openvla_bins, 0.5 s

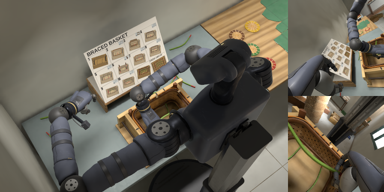R 48 154 1673, -4 55 84, 69 62 -37, 0, tips 17 36 106, 19 54 108, 7 45 63, -10 43 56, -21 38 54. L -226 41 1456, 15 25 96, -46 87 -16, 22, tips 15 -21 124, 15 -73 125, 6 -43 74, -10 -41 66, -21 -39 59. Base. Camera 2410, 0 -52 -86

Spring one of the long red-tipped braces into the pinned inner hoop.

134 124 133 127 124 123 0 128 128 128 128 128 128 128 128 128 128 128 128 128 128 128 128 128 128 128 128 128 60 128 128 128 128 128 128 128 128 128 128 128 128 128 128 128 128 128 128
